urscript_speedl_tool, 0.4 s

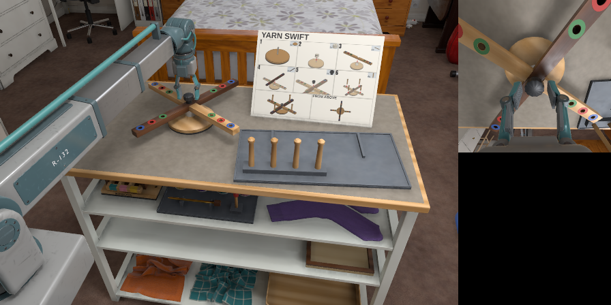R -167 666 1159, 0 100 0, 99 0 -13, 47. Base. Camera 778, -2 62 78, 100 4 0

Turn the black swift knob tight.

speedl(in_tool([0.000, 0.000, 0.000, 0.00, 0.00, -1.75]), a=5)
rq_move(129)
set_base([0.000, 0.000, 0.000])
